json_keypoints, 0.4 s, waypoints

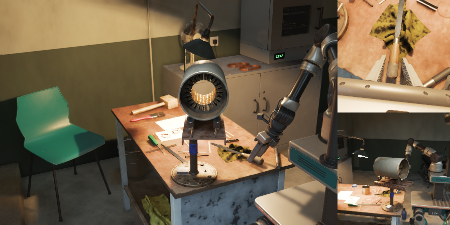R 443 60 22, 41 23 -89, 30 -95 -10, 48. Camera -844 960 868, 87 -33 -37, -37 -93 -4
{"arm": {"points": [394.4, 32.5, 128.4, 432.8, 91.7, 25.6, 453.4, 27.5, 18.7]}}

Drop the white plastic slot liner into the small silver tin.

{"arm": {"points": [395.3, 32.9, 136.2, 433.7, 92.1, 33.5, 454.3, 27.9, 26.5]}}
